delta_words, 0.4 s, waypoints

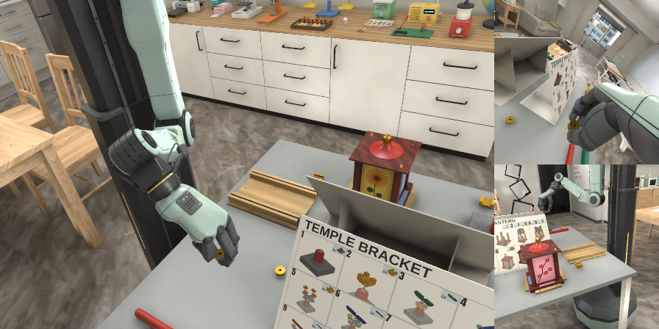R -122 586 498, 8 100 -3, 80 -8 -60, 16, tips 19 37 149, 31 73 150, 8 73 149, -13 52 67. Base. Camera 824, -7 60 80, 99 11 0

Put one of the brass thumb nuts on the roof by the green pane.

R left 1 tipaway 0 close 15t502512496i498492497m500497499r500500500 B500500589
